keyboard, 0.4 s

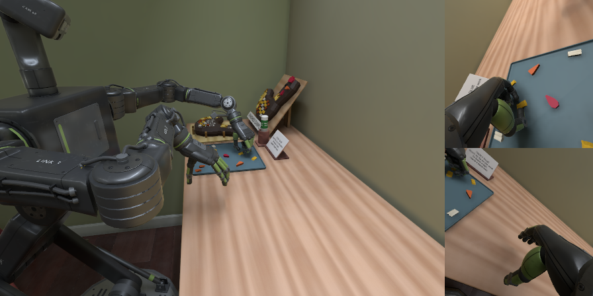R -62 374 607, -1 100 0, 100 1 7, 88, tips 15 -5 124, 21 98 125, 4 98 126, -12 99 122, -28 99 105. L 69 451 944, -3 100 2, -63 -3 77, 9, tips 18 -30 107, 18 -65 107, 7 -44 74, -10 -41 65, -21 -40 59. Base. Camera 461, -2 41 91, 100 4 0

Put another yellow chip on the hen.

L> f11 s1 l1 x7 thumb 0 -5 0 index 1 4 0
